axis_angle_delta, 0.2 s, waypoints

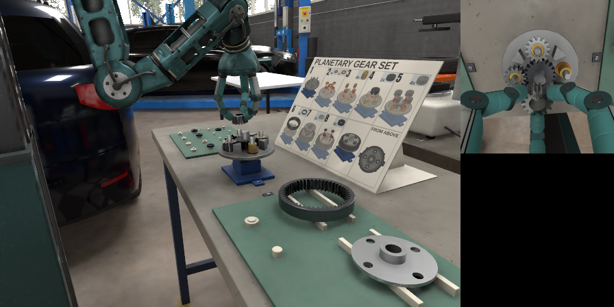R 377 -42 152, 0 1 -100, -71 -70 0, 30, tips 0 -21 152, 18 11 151, -23 13 153. Base. Camera -18 -715 318, 45 83 -32, 87 -49 -5

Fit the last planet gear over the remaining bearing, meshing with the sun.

position: -0.1 -4.0 -1.2; rotation: -0.08 0.01 -1.00 6.0; gripper: 1.5; thumb: -0.1 2.1 -1.0; index: -2.5 -1.0 -1.4; middle: 3.1 -1.9 -2.0
base: 0.0 0.0 0.0
